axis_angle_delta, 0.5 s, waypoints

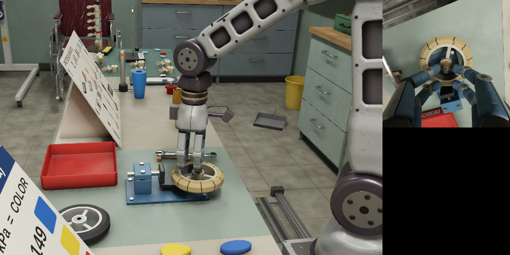R 630 -232 88, 0 0 -100, 30 95 0, 22, tips 19 -19 147, 18 19 147, -18 19 147, -18 -19 146. Camera 805 630 551, -18 -90 -39, -98 18 4

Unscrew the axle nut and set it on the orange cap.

position: -0.3 -0.7 0.0; rotation: 0.00 0.00 -1.00 24.8; gripper: 0.9; thumb: -0.1 0.7 -0.1; index: 0.0 -0.8 -0.1; middle: 0.0 -0.8 -0.1; ring: 0.0 0.7 -0.1
